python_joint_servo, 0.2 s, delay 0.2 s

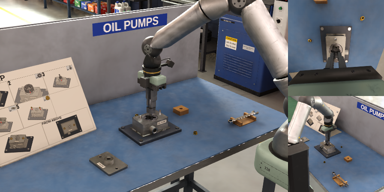R joints 68 31 5 98 -3 52 -67, 271 -479 120, 0 0 -100, -9 100 0, 13. Torso joints 529. Base. Camera 1093 606 734, -54 -74 -39, -81 58 1
arm.servo_j([1.182, 0.537, 0.081, 1.704, -0.053, 0.904, -1.172])
arm.gripper.move(0.013)
torso.move(0.529)
base.move(0.000, 0.000, 0.000)

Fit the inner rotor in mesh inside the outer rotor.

arm.servo_j([1.185, 0.541, 0.082, 1.706, -0.053, 0.897, -1.178])
arm.gripper.move(0.000)
